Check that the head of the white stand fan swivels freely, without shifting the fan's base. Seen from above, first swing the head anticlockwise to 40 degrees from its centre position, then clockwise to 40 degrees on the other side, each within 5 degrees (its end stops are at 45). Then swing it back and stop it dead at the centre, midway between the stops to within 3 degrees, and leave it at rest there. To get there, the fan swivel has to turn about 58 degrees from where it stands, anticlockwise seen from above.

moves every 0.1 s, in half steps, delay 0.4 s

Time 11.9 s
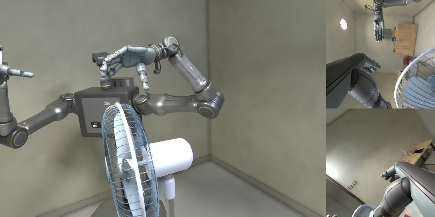C515 R375508431593516468469496405114t518487647i525624648m505625649r485625645l467623622e313581497 L469518428486558420594533507114t518513647i525376648m505375649r485375645l467377622e548558496

L500514484542504505500
L500516484542504505500
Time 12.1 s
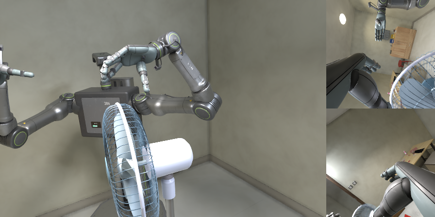C515 R375508431593516468469496405114t518487647i525624648m505625649r485625645l467623622e313581497 L469520427484568428594534511114t518513647i525376648m505375649r485375645l467377622e544558490

L498520483541502507500
L495530481539502506500
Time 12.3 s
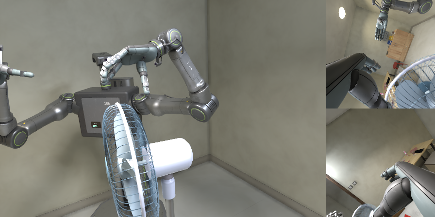C515 R375508431593516468469496405114t518487647i525624648m505625649r485625645l467623622e313581497 L469521426482576437593534514114t518513647i525376648m505375649r485375645l467377622e539558486

L490542477535502505500
L486556476523502503500
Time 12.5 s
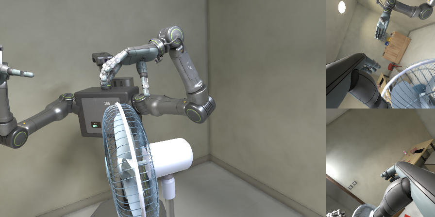C515 R375508431593516468469496405114t518487647i525624648m505625649r485625645l467623622e313581497 L469523425480583448593534517114t518513647i525376648m505375649r485375645l467377622e535558482

L483564476
L484562482
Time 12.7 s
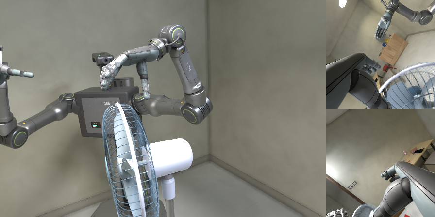C515 R375508431593516468469496405114t518487647i525624648m505625649r485625645l467623622e313581497 L469525423477588459592533520114t518513647i525376648m505375649r485375645l467377622e531558479

L486554486
L489538491
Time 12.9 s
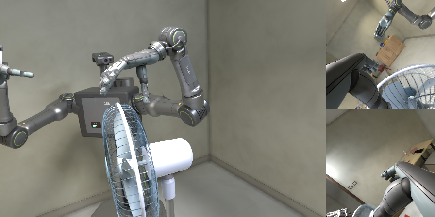C515 R375508431593516468469496405114t518487647i525624648m505625649r485625645l467623622e313581497 L468529422475592468592533523114t518513647i525376648m505375649r485375645l467377622e527559477

L491524495
hold
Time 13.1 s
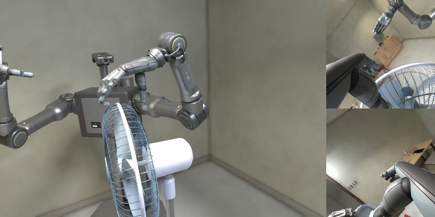C515 R375508431593516468469496405114t518487647i525624648m505625649r485625645l467623622e313581497 L467535419475592471592532524114t518513647i525376648m505375649r485375645l467377622e526562476

L496502502
hold
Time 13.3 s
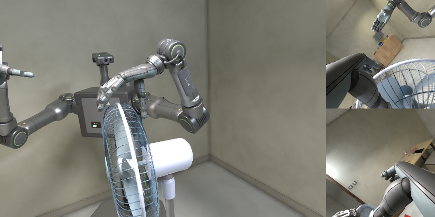C515 R376508431593517468469496405114t518487647i525624648m505625649r485625645l467623622e313581497 L466540418475592471592532524114t518513647i525376648m505375649r485375645l467377622e527566476

Lt500499500i500502500m500502500r500502500l500501501
Lt500495501i500505501m500505500r500505500l500503502
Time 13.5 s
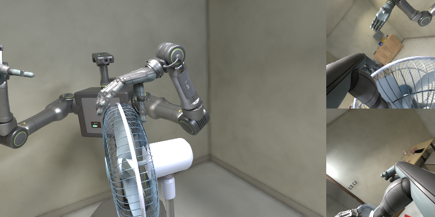C515 R375508431593516468469496405114t518487647i525624648m505625649r485625645l467623622e313581497 L465542417475592471592532524114t518513647i525376648m505375649r485375645l467377622e527568476

Li500505501
Lt500494501i500506500m500505500r500505500
Lt500494500i500505500m500505500r500505500l500504502
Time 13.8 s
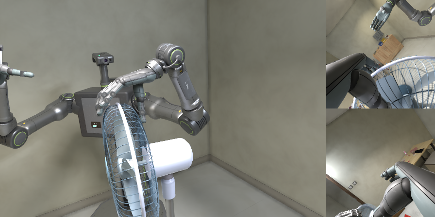C515 R375508431593516468469496405114t518487647i525624648m505625649r485625645l467623622e313581497 L465542417475592471592532524114t518513647i525376648m505375649r485375645l467377622e527569476

Li500504500m500505500r500505500l500504502
Lt500496500i500505500m500505500r500505500l500504502
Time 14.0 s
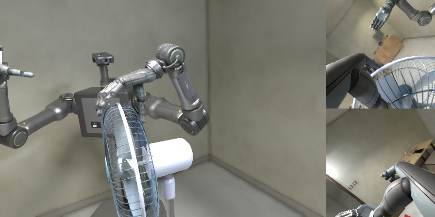C515 R375508431593516468469496405114t518487647i525624648m505625649r485625645l467623622e313581497 L465542417475592471592532524114t518511647i525379649m505377649r485377645l467378623e527569476

Lt500495500m500499500r500505500l500505502
Lt500495500i500504500m500499500r500505500
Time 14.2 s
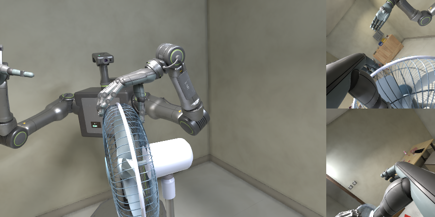C515 R375508431593516468469496405114t518487647i525624648m505625649r485625645l467623622e313581497 L465542417475592471592532524108t518507648i525382650m505381649r485380645l467381624e527569476

Lt500495500i500504500r500505500
Lt500501500i500504500r500505500l500503501
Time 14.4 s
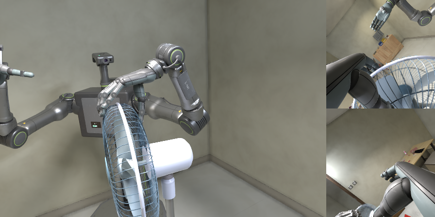C515 R375508431593516468469496405114t518487647i525624648m505625649r485625645l467623622e313581497 L465542417475592471592532524099t518502648i525387649m505384649r485385645l467385627e527569476

Li500504500r500505500l500505502
Li500504500r500505500l500508502
Li500505500r500505500l500508501
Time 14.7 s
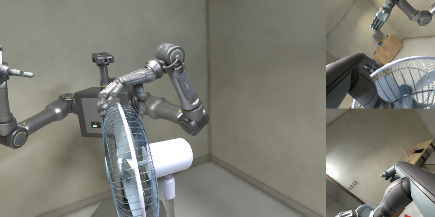C515 R375508431593516468469496405114t518487647i525624648m505625649r485625645l467623622e313581497 L465542417475592471592532524095t518500648i525390649m505383649r485388645l467389628e527569476

Lt500498500i501500500r500499500l500499500
Lt500494500i500502500m500502500l500493499
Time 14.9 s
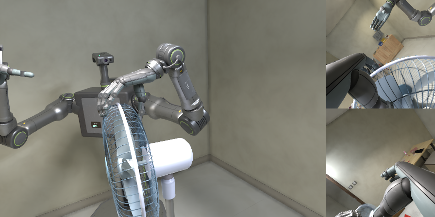C515 R376508431593516468469496405114t518487647i525624648m505625649r485625645l467623622e313581497 L465542417475592471592532524094t518499648i525392649m505382649r485391645l467390628e527569476

Lt500492500
Li500504500m500503500l501499500
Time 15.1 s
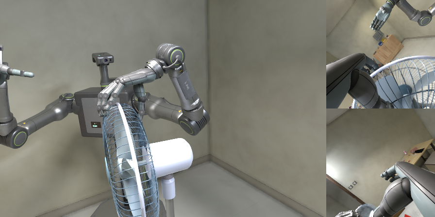C515 R375508431593516468469496405114t518487647i525624648m505625649r485625645l467623622e313581497 L465542417475592471592532524094t518500648i525394649m505382649r485394645l467394630e527569476

Lt500493500i500505500m500504500r500501500
Li500506500m500505500r500502500l500502501
